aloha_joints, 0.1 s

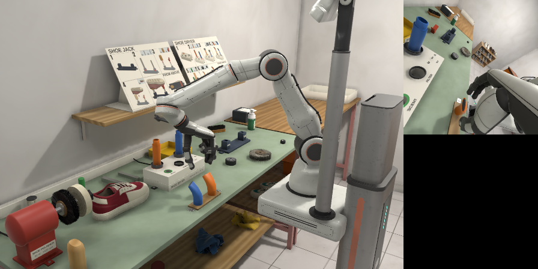R joints -37 23 95 -59 121 100, 450 201 150, -16 1 -99, -24 -97 3, 64, tips 21 23 177, 34 109 178, 9 107 178, -14 57 94, -30 55 85. Torso joints 465. Base. Camera -444 1327 762, 59 -74 -32, -79 -62 0
[-0.644, 0.396, 1.666, -1.027, 2.107, 1.743, 0.47, 0.021, 0.023, 0.177, 0.034, 0.109, 0.178, 0.009, 0.107, 0.178, -0.014, 0.057, 0.094, -0.030, 0.055, 0.085, 0.465, 0.000, 0.000, 0.000]

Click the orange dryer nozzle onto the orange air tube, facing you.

[-0.624, 0.400, 1.679, -1.004, 2.170, 1.651, 0.44, 0.021, 0.025, 0.177, 0.034, 0.107, 0.178, 0.009, 0.106, 0.178, -0.014, 0.056, 0.094, -0.030, 0.055, 0.084, 0.465, 0.000, 0.000, 0.000]
